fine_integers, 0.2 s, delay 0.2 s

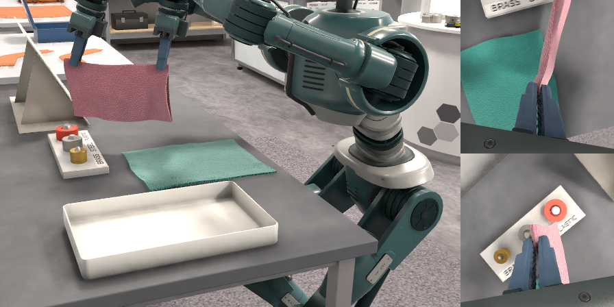R 619 -225 1032, 31 -15 -94, -43 -90 0, 5. L 431 -135 1030, 19 -9 -98, -43 -90 0, 4. Base. Camera 772 1238 1316, -33 -88 -34, -94 35 1
61885,-22477,103192,29433,-6690,5260,538,43095,-13513,102965,30056,-6758,3234,371,0,0,0

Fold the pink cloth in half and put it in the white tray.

61893,-22411,103218,29409,-6675,5287,708,43060,-13388,102970,30062,-6696,3220,55,-315,5407,2196
